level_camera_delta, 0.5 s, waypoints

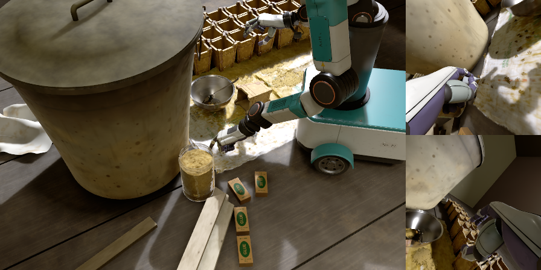R 157 952 1423, -57 82 7, -81 -57 11, 56, tips 15 12 122, 23 83 123, 7 83 123, -9 32 78, -18 32 70. L 33 1149 995, -8 98 -17, 98 5 -17, 0, tips 33 -78 95, 29 -110 116, 5 -29 75, -8 -26 69, -19 -28 64. Camera 1204, -3 72 69, 100 4 0

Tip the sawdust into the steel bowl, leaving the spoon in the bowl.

R500500500500500500501t500499500m500500500r500500499l500500500 L525466520513523498500t500500500i500499500m500500500r500500499l501499501
